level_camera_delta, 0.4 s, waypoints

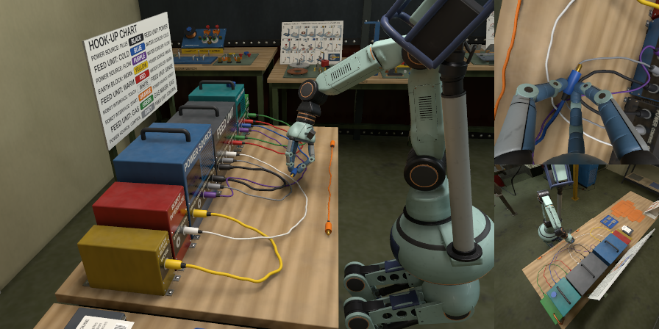R 118 621 1177, -31 87 -40, -91 -14 39, 7, tips 0 -24 146, 4 1 148, -5 2 149. Base. Camera 719, -2 46 89, 100 5 0

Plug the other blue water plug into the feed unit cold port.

R470478552501534500518t500521490i470485475m530484475 B500500500
